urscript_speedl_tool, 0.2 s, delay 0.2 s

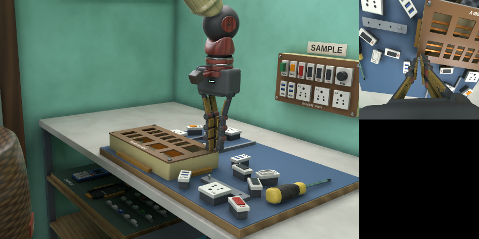R 94 298 949, 1 100 0, -76 0 65, 7. Camera 380, 1 25 97, 100 -2 0

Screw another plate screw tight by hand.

speedl(in_tool([0.003, -0.011, 0.000, -0.01, -0.03, 1.36]), a=5)
rq_move(255)
